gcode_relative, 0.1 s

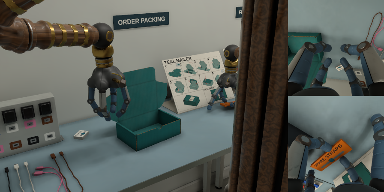R 585 -498 27, 0 0 -100, 99 -16 0, 37, tips 0 -29 163, 121 0 175, 0 28 163, -125 0 173. L 472 232 197, 4 -5 -100, -77 63 -6, 43, tips 0 31 179, 31 0 179, 0 -31 179, -31 0 179. Base. Camera -406 577 590, 82 -46 -34, -50 -87 -4

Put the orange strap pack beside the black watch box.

T1 G91 G1 X0.2 Y0.8 Z0.4 A0.0 B0.0 C0.0 S22.4
T1 M100 (index) -1.5 0.0 0.3
T2 G91 G1 X0.0 Y0.0 Z0.0 A0.0 B0.0 C0.0 S43.0
